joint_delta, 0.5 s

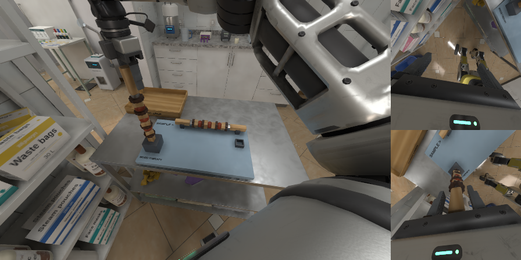R joints 117 3 -115 51 -55 90 111, 544 -35 353, 0 0 -100, -93 -37 0, 52. L joints -6 124 35 120 133 -93 44, 299 272 421, 0 0 -100, 0 -100 0, 110. Torso joints 452. Head -26 47. Camera 112 -34 545, 62 -30 -73, -44 -90 0

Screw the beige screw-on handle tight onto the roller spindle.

R568706482765472459534500
